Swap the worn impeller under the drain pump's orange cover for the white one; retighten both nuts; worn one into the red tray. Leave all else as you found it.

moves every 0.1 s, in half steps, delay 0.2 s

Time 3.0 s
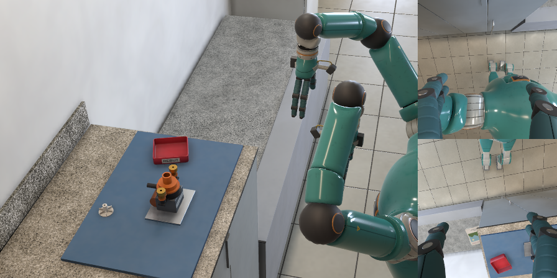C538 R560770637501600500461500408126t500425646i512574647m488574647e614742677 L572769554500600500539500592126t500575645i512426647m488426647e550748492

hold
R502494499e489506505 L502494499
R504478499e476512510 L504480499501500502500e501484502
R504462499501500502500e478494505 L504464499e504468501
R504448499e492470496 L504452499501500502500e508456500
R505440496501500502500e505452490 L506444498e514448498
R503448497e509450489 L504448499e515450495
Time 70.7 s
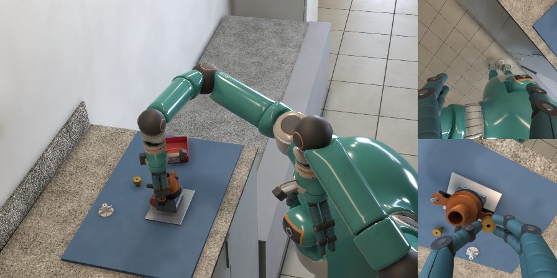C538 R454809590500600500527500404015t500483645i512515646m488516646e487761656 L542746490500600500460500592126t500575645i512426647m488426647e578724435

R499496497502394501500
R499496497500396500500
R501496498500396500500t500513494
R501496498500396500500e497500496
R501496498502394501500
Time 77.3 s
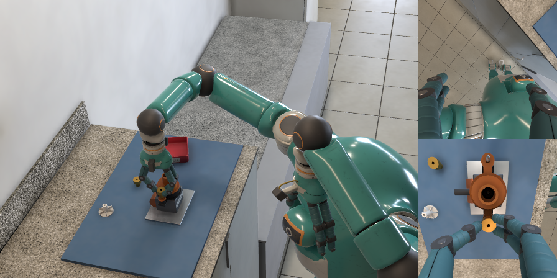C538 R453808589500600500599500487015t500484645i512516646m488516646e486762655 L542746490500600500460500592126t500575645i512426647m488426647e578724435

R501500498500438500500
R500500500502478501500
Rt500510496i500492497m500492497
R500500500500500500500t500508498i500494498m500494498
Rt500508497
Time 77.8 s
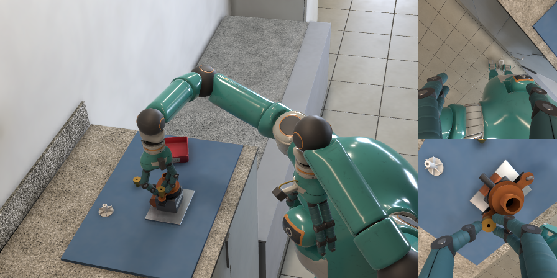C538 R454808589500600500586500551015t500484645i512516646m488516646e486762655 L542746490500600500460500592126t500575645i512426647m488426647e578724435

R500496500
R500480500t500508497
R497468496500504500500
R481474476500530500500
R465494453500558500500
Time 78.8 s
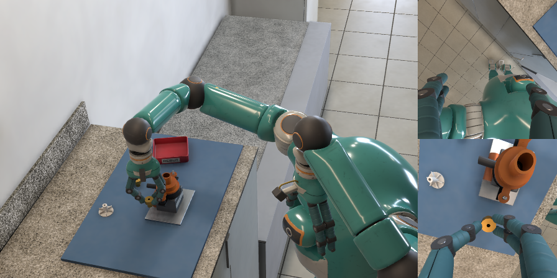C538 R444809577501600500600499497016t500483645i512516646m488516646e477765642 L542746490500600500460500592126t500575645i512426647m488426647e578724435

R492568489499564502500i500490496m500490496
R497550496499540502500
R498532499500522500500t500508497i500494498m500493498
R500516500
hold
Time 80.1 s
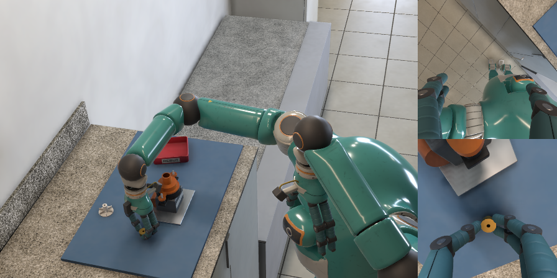C538 R440830571500600500575500433018t500482645i512517646m488517646e473775637 L542746490500600500460500592126t500575645i512426647m488426647e578724435

Rt500492500i500508500m500508500
Rt500494500i500506500
Rm500504500
hold
R500498500
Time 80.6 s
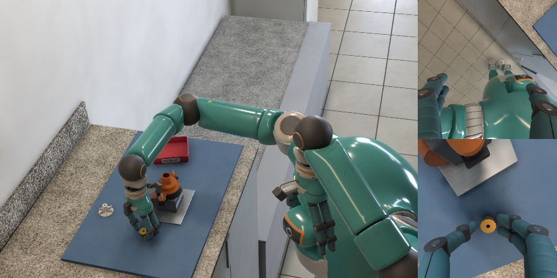C538 R440831571500600500575500434033t500474645i512525646m488525646e473775637 L542746490500600500460500592126t500575645i512426647m488426647e578724435

R500484500500502500500
R500464500500506500500
R503444504500524500500
R504430509500544500500e507464508
R512418520498558499500e512456516
R520414534498566499500e520456530
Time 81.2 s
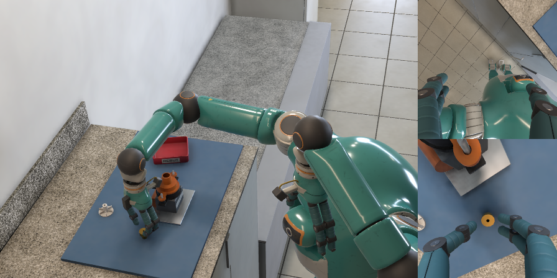C538 R440824571500600500569500428034t500474645i512525646m488525646e474772637 L542746490500600500460500592126t500575645i512426647m488426647e578724435

R530424553500570500500
R538438567500572500500
R544456577500570500500
R544472580501568498500
R541488574499562497500
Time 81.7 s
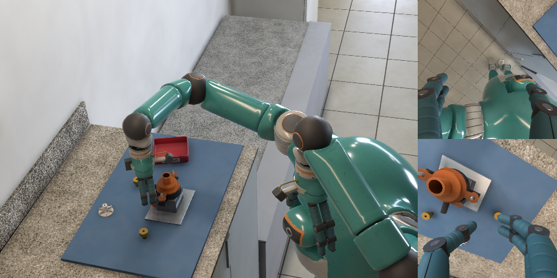C538 R445805580500600500522500403035t500474645i512525646m488525646e480761647 L542746490500600501460499592126t500575645i512426647m488426647e578724435

R536496562498552499500
R526500547500536500500
R517502530501524498500
R507502516501512498500
hold
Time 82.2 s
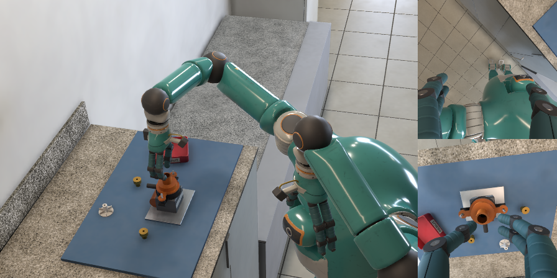C538 R457799600499600500465499406035t500474645i512525646m488525646e495755663 L542746490500600501460499592126t500575645i512426647m488426647e578724435

R500502500500500500500
hold
hold
R498512499 Lt500496500i500504500m500504500
R498524499 Lt500488500i500512500m500512500
R498528499 Lt500488500i500512500m500512500
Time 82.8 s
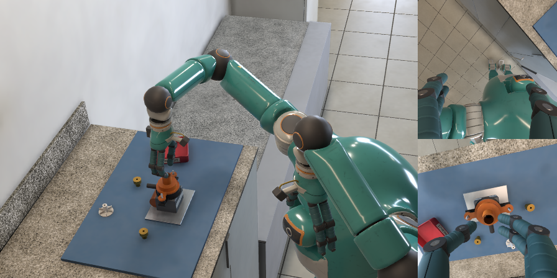C538 R458800602500600500459500409035t500474645i512525646m488525646e497755664 L542746490500600500460500592126t500575645i512426647m488426647e578724435

R498526499 Lt500490500i500511500m500511500
R500524500 Lt500493500i500511500m500511500
R500518500 Lt500494500i500509500m500509500
R500510500 Lt500495500i500504500m500504500
Lt500496500i500499500m500499500
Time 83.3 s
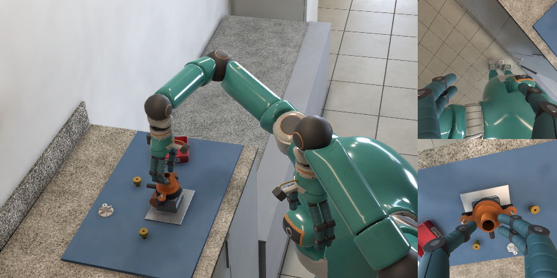C538 R457806602500600500460500409035t500474645i512525646m488525646e497756665 L542746490500600500460500592101t500560646i512442647m488442647e578724435

Lt500495501i500507500m500507500
Lt500501500i500502500m500502500
Lt500498500i500502500m500502500
Rt500504500i500496500m500496500 Lt500483499i500511500m500511500
Rt500505500m500495500 Lt500497500i500502500m500502500
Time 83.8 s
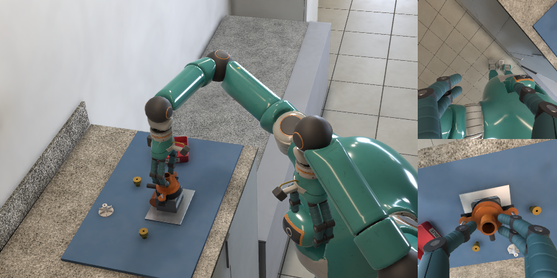C538 R457808602500600500460500409035t500474645i512525646m488525646e497756665 L542746490500600500460500592087t500554647i512450647m488450647e578724435

Rt500505500i500496500 Lt500502499i500497499m500497499
Rt500505500i500496500m500495500 Lt500508499
Rt500505500i500496500m500495500
Ri500496500 Li500498500m500498500
Rt500504498i500498499m500497499
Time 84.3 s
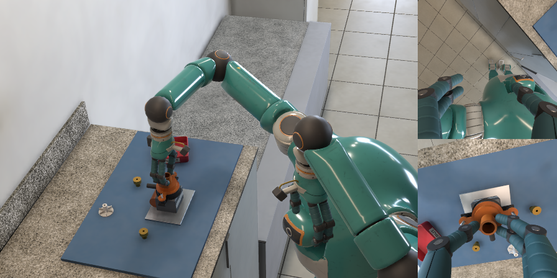C538 R457808602500600500460500409024t500479645i512521646m488520646e497756665 L542746490500600500460500592084t500551646i512450646m488450646e578724435

Rt500514494i500490496m500490496
R500498500t500522490i500484494m500484493
R500486500t500520491
R500472500m500484494
R500466500
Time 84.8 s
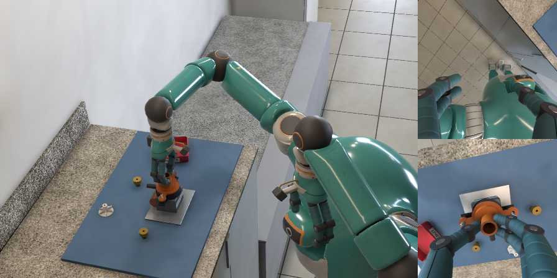C538 R457808602500600500460500409017t500483644i512518646m488517646e497756665 L542746490500600500460500592087t500553645i512448646m488448646e578724435

R502464497
R505464482t500518492
R513464464
R525466436i500486495m500485495e462494462
R533474413
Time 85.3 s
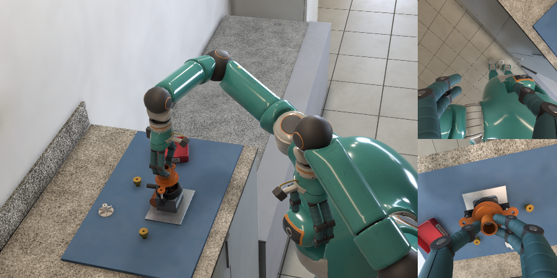C538 R458800601500600500459500409016t500484644i512518646m488517646e496755663 L542746490500600500460500592087t500553645i512448646m488448646e578724435

R535494401t500517492
R534518402
R530550418
R523576435
R517594454
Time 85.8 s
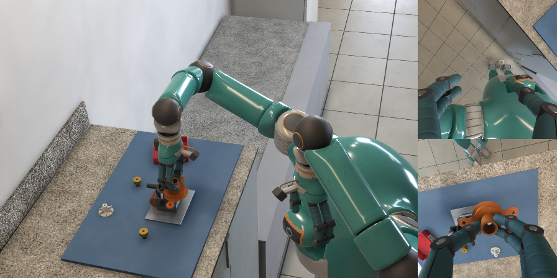C538 R466795578499600500460500408016t500484644i512518646m488517646e483756648 L542746490500600500460500592087t500553645i512448646m488448646e578724435

R511598472e485536487
R505588487t500516493i500487496m500486495e493532496
R501572494e496528500
R501550498
R502536501
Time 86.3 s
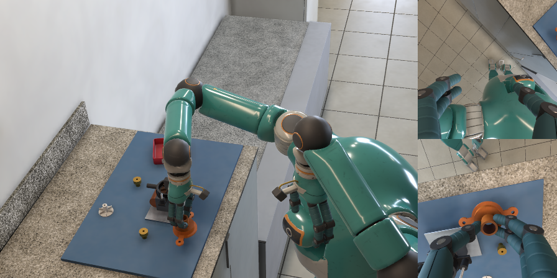C538 R470819567500600500460500408017t500484644i512518646m488517646e476765641 L542746490500600500460500592087t500553645i512448646m488448646e577724435

R500514500
R500506500t500515494m500487495
Ri500488496
hold
Rt500514494i500489496m500488496
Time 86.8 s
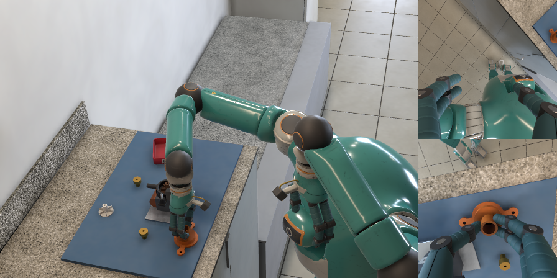C538 R471826567500600500460500409017t500483645i512517646m488517646e476768642 L542746490500600500460500592087t500553645i512448646m488448646e578724435

Rt500505499i500498500m500497500
Rt500483506i500515504m500514504
Rt500459506i500539505m500539505
Rt500449501i500546502m500548502
Rt500460496i500537498m500540497
Ri500525495m500525495
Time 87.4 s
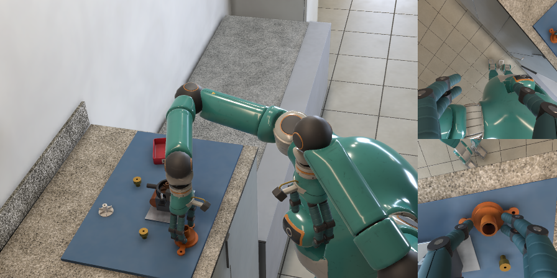C538 R471827567500600500460500409047t500467651i512532650m488531651e476769641 L542746490500600500460500592087t500553645i512448646m488448646e577725435

Rt500489496i500513496
Rm500506498
R500496500t500502499i500498499m500498499
R500482500t500511499i500489499m500489499
R500466500500502500500t500512500i500488500 L498500503
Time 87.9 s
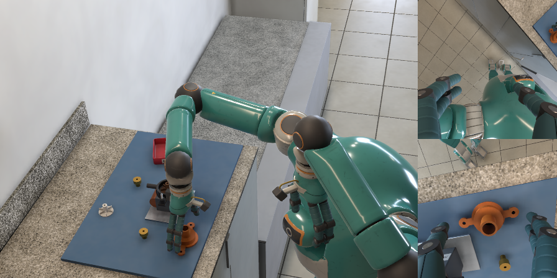C538 R470827567500600500460500408126t500425646i512573647m488573647e476769641 L542746490500600500460500592087t500553645i512448646m488448646e578724435

R499452502500510500500t500511499i500489499m500490499 L491500520500506500500
R497442505500522500500t500508500i500488500m500489500 L478502543500512500500e467482525
R494428519501540498500t500506500i500488500m500488500 L462508572499518502500e446474543
R487420539498552499500t500505500i500488500m500488500 L449514595498524503500e426474557
R478436563498558499500t500506500i500488496m500488498 L441522609499528506500e416480568
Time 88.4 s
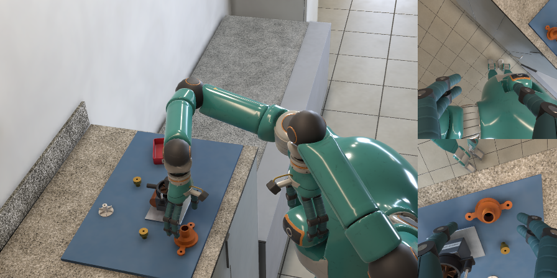C538 R470815568500600500449500414097t500442646i512555647m488556647e477764642 L539746496500600500465500594087t500553645i512448646m488448646e574723438

R470458582500560500500t500507500i500488491m500488493 L440530615500530509500e418484576
R467486592501560498500t500508500i500486485m500487487 L438540614499528511500
R466506593500558500500t500509498i500488488m500488487 L439546613498528515500
R469518584500552500500t500509494i500490493m500489491 L438554610501526519500
R477520570500544500500t500509491i500490498m500490496 L438560605502526522500e445508573
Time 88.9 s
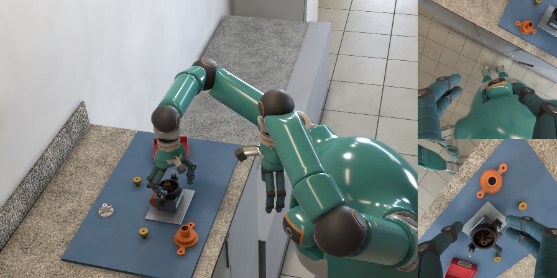C538 R464803585500600500414500449070t500450646i512536638m488538640e487757655 L524753523494600499488500599087t500553645i512448646m488448646e552718457

R483518550502532501500t500510487i500494499m500491498 L439566601502524522500e451512571
R489514533502520501500t500511489i500494499 L440570599502522524500e456516567
R494508515500510500500t500510493i500496500m500495500 L440574595505520528500
Rt500507497i500497500m500497500 L439578592506518531500
Rt500506499 L441584588508514534500
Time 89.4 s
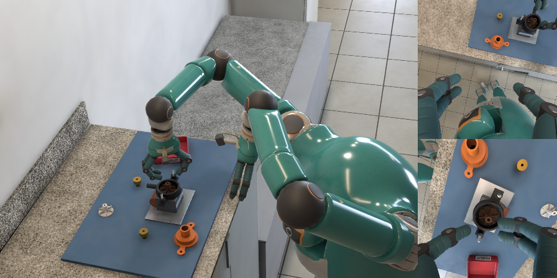C538 R458808602500600500401500483037t500468631i512522631m488522630e497755664 L506772555474596503513501599087t500553645i512448646m488448646e537720477

Rt500506500 L440586586510512535500
Rt500504500i500499500 L441590581511510538500
Rt500506498i500496498m500496498 L438594578511508541500
Rt500501500i500499500m500499500 L437596575513506542500
Rt500503499i500497499m500497499 L435596571512502544500
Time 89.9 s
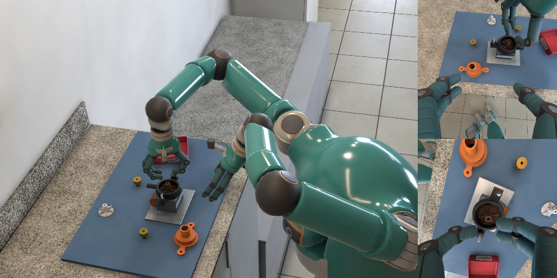C538 R458808602500600500401500484026t500477629i512520631m488520631e498755665 L490795578446583514525500597087t500553645i512448646m488448646e528729495

Rt500500501i500502501m500502501 L435596562514500545500
L438592553514500545500
L444578538512502539500
L451560525510500531500
L457540515507500520500
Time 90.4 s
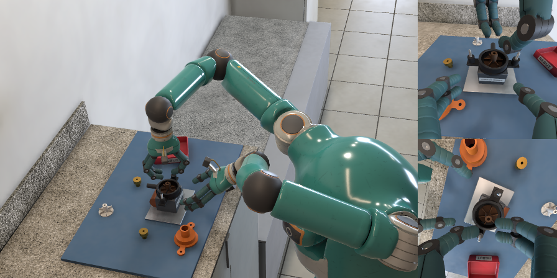C538 R458808602500600500401500484023t500479629i512519630m488519630e498755665 L474820596420555523527500596087t500553645i512448646m488448646e521747516

L462526511
L466516508501500503500
L471514507
L483508502
hold
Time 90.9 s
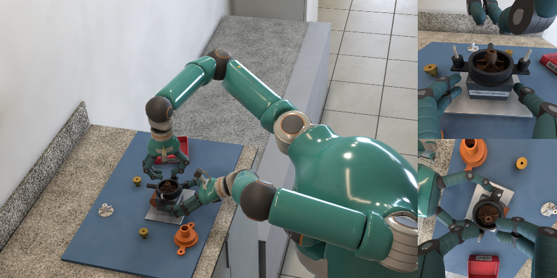C538 R458808602500600500401500484023t500479629i512520631m488520631e498755665 L463828600414544525528500596087t500553645i512448646m488448646e520760523

hold
hold
R500514500500490500500 Lt500494500i500505500m500505500
R500528500500482500500 Lt500486500i500513500m500513500
R500530500500486500500 Lt500488500
R500528500 Lt500503500i500500501m500500501
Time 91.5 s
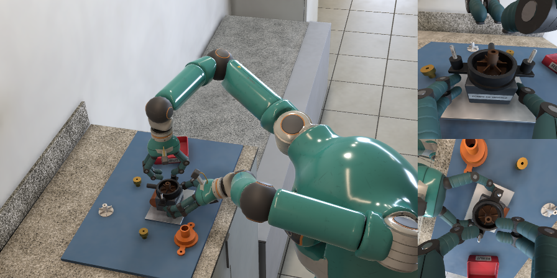C538 R458809602500600500402500481023t500479629i512520631m488520631e498755665 L462829600414544525528500596085t500552645i512449646m488449646e520761523

R499524497500498500500 Lt500495500i500502500m500502500
R499522497 Lt500481498i500512499m500512499
R500520500 Lt500466493i500525496m500525496
R500518500 Lt500465491i500523495m500523495
R500510500 Lt500460488i500529493m500529493
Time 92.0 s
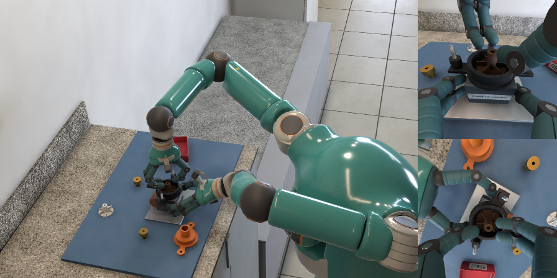C538 R458816602500600500403500475023t500479629i512520631m488520631e497757665 L462829601414544525528500596067t500545646i512460647m488460647e520761523

Lt500462489i500528493m500528493
Lt500465490i500526494m500526494
Lt500466492i500524495m500524495
Rt500504500i500496500m500496500 Lt500468492i500523495m500523495
Rt500505500i500495500m500495500 Lt500469493i500522496m500522496
R499498497t500505500i500495500m500495500
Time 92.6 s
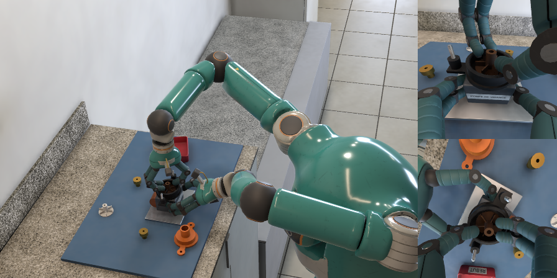C538 R458818602500600500403500475023t500479629i512520631m488520631e497757665 L462829601414544525528500596064t500543645i512462646m488462646e520762524

Ri500495500m500495500 Lt500470493
Rt500503500i500495500m500495500
Ri500495500m500495500
Rt500503500i500495500m500495500
Rt500504500i500495500m500495500
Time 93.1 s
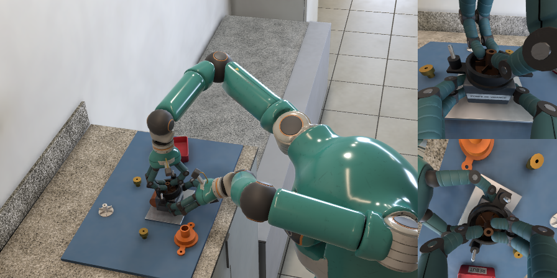C538 R458818602500600500403500475011t500485629i512513631m488513631e497757665 L462829601414544525528500596064t500543645i512462646m488462646e520762524

Rt500504500i500498500m500495500
Rt500499500m500499500
Rt500507495i500493496m500494496
Rt500514490i500487492m500489492
Rt500519485i500483488m500485489
hold
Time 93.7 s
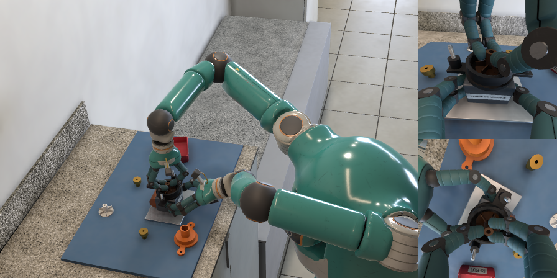C538 R458818601500600500403500475003t500488629i512509631m488508631e497757665 L462829601414544525528500596064t500543645i512462646m488462646e520761523

R499498502t500518487i500485491m500485491
Rt500517488
Ri500487493m500489494
Rt500517488m500489494
R496498503
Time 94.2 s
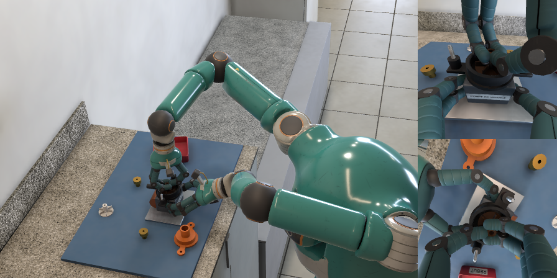C538 R459819601501600500403501475000t500493627i512502628m488500627e497757665 L462829600414544525528500596064t500543645i512462646m488462646e520761523

R496500503t500517487i500486491m500489493
R496502503
R498502503
R498502503
Rt500517487i500486491
hold
L499500502
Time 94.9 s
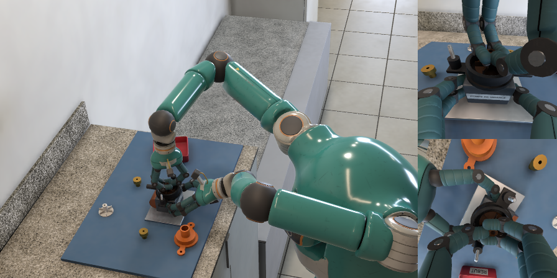C538 R459819601500600500403500475000t500495627i512501628m488496626e497757665 L462829600414544525527500596064t500543645i512462646m488462646e520761523

R496502503
R498502503501500498500
R504506505502500488500i500486492m500491494
R509508505506500473500
R509510505510500466500t500515488m500490494
R507514504511500465500
R507514504509500464500
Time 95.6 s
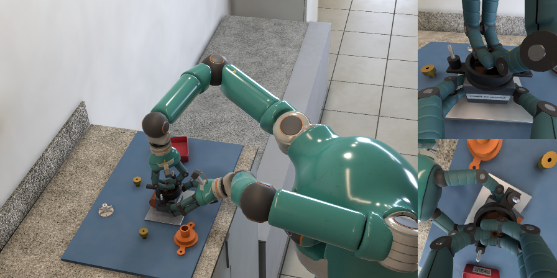C538 R460819602513599503404513475000t500498626i512498627m488496626e495759663 L462829600414544525527500596064t500543645i512462647m488462647e520762523

R505514503509500464500
R505514503509500464500e467518465
R505514503511500465500
R505516503508500477500
R505514503504498489500t500515488
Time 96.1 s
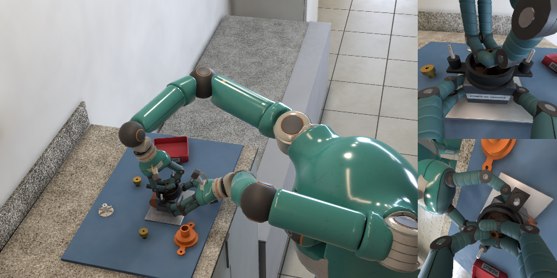C538 R461818602542590510412543477000t500498627i512497626m488496625e485764655 L462829600414544525528500596064t500543645i512462647m488462647e520762524

R505506503t500516487 L498504499
R505494503 L498510499e502500505
R503486502i500489493m500490494 L499512497
R503482502502500497500t500516487i500487492m500489493 L501516498
R503476502t500516486i500486490m500487492
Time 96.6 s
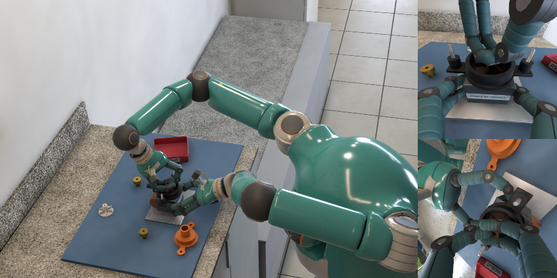C538 R461818602547587512415548478000t500498628i512497627m488496626e483765652 L462829601413544525528500596064t500543645i512462646m488462646e520761524

R504472500t500516486
R503470499m500486490 L504516497
R503472499t500494502i500504501m500505502
R500484500i500508503m500509504
R497486501
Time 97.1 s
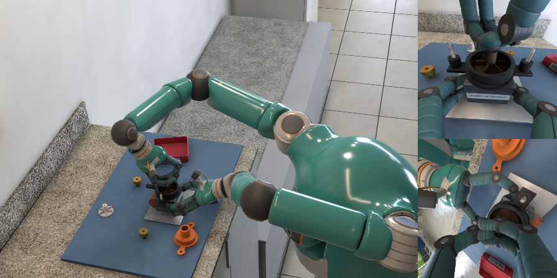C538 R462812602548587513416550478000t500502626i512496627m488495627e483763651 L461829600413543525527500596064t500543645i512462647m488462647e520761524

R497484501
R500484500e503486499
R500484500e504482500 L505510498
R500484500e503484499 L504506500
R500486500t500494503i500505503m500506503 L504502500
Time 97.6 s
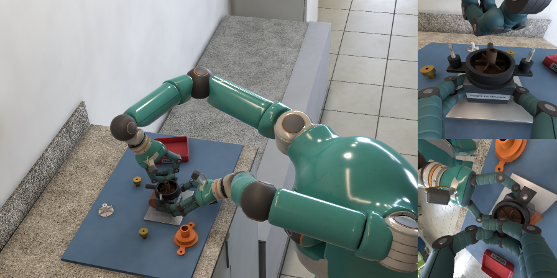C538 R462808603548587513416550478000t500500627i512500628m488499628e483761651 L461829600413543525527500596064t500543645i512462647m488462647e520761524

R500486500i500506503m500507503 L503498502
L502498501
Rt500493502i500507502m500507503 L502498501
Rm500508503
hold
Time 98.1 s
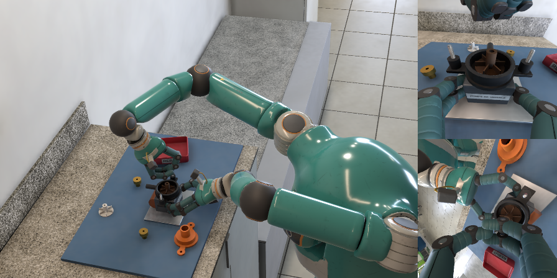C538 R462805603548587513416550478000t500499626i512500628m488499627e483759651 L461829600414544525528500596064t500543645i512462647m488462647e520761524

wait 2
Rt500493503i500507503
Rt500492503m500508504 L502496501
Rm500509504
Rt500492503i500508503
Rt500492503
Rt500491503m500509504
Rt500489504i500510504m500511505
Rt500483505i500517505m500518506
Rt500478505i500521504m500523505
Rt500484501i500516501m500517501
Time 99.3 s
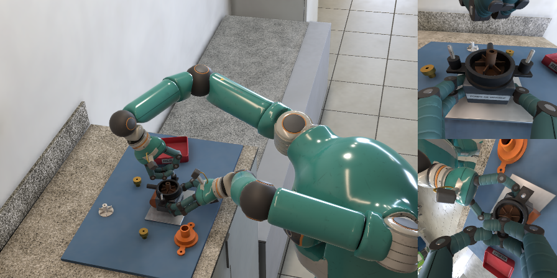C538 R462805603548587513416550478000t500496625i512504628m488501626e483759651 L462829600414544525528500596064t500543645i512462647m488462647e520761524

Rt500491500i500509500m500509500
Rt500498500i500502500m500503500
R498500499499500506500t500501500i500499500m500499500
R494500499496500516500t500502500
R492500498493500524500t500502500i500498500m500498500
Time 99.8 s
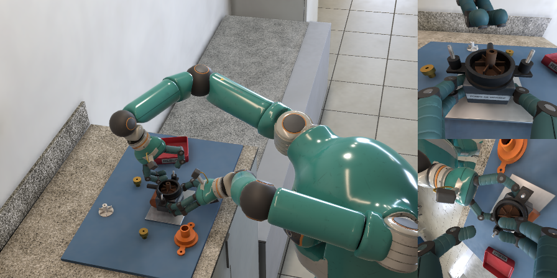C538 R462805603548587513416550478032t500474629i512524631m488524631e483759651 L462829601414544525528500596064t500543645i512462647m488462647e520761524

R489502499493500528500
R489502499493500528500
R490500497492500526500t500501501i500499500m500499500
R494500499492500526500m500499500
R498500499492500526500t500501500i500499500
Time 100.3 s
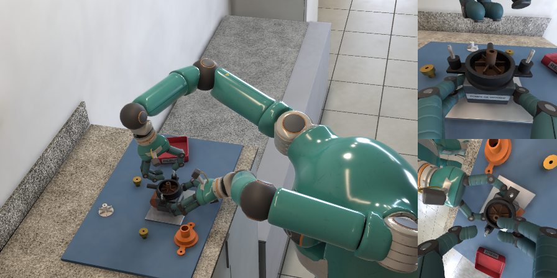C538 R459805602531595509408532476028t500477629i512522631m488522631e488757656 L462829601414544525528500596064t500543645i512462647m488462647e520761524

R502500501493500528500t500502500i500499500m500499500
R502500501493500528500m500499500
R502498501494500519500t500501500
R502500501497500510500
hold
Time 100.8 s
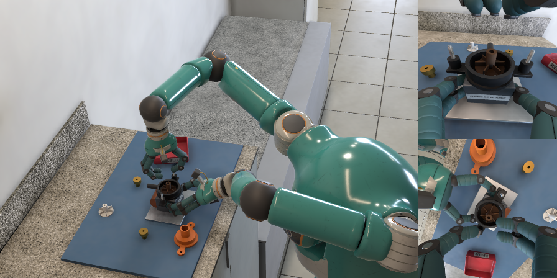C538 R458806602504600501403504475025t500479630i512521631m488521631e496754663 L462829601414544525528500596064t500543645i512462647m488462647e520761524

hold
hold
R501516498501490498500
R503530499501482498500
R503536499500486500500
